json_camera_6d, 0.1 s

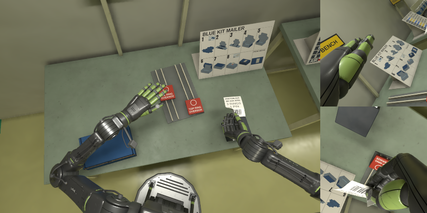R 323 39 874, -2 -84 54, -7 54 84, 0, tips 16 44 123, 21 53 125, 4 49 124, -13 47 122, -27 49 109. L -30 -5 866, 46 -14 88, -58 70 41, 30, tips 56 -104 74, 27 -143 97, 5 -154 101, -17 -145 97, -40 -123 85. Base. Camera 1945, 0 -34 -94
{"right": {"position": [0.323, 0.039, 0.874], "rotation": [0.997, 0.017, 0.071, -0.069, 0.536, 0.841], "gripper": 0.000, "thumb": [0.016, 0.044, 0.123], "index": [0.021, 0.053, 0.125], "middle": [0.004, 0.049, 0.124], "ring": [-0.013, 0.047, 0.122], "little": [-0.027, 0.049, 0.109]}, "left": {"position": [-0.030, -0.005, 0.866], "rotation": [0.674, 0.698, -0.242, -0.581, 0.703, 0.410], "gripper": 0.030, "thumb": [0.056, -0.104, 0.074], "index": [0.027, -0.143, 0.097], "middle": [0.005, -0.154, 0.101], "ring": [-0.017, -0.145, 0.097], "little": [-0.040, -0.123, 0.085]}, "base": [0.000, 0.000, 0.000]}

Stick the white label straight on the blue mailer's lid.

{"right": {"position": [0.326, 0.040, 0.875], "rotation": [0.997, 0.017, 0.073, -0.071, 0.535, 0.842], "gripper": 0.000, "thumb": [0.016, 0.060, 0.116], "index": [0.020, 0.040, 0.119], "middle": [0.005, 0.044, 0.122], "ring": [-0.013, 0.047, 0.122], "little": [-0.027, 0.049, 0.109]}, "left": {"position": [-0.027, -0.004, 0.866], "rotation": [0.674, 0.699, -0.241, -0.582, 0.702, 0.409], "gripper": 0.030, "thumb": [0.056, -0.104, 0.074], "index": [0.026, -0.143, 0.097], "middle": [0.005, -0.155, 0.101], "ring": [-0.017, -0.145, 0.096], "little": [-0.041, -0.124, 0.084]}, "base": [-0.007, 0.011, 0.035]}
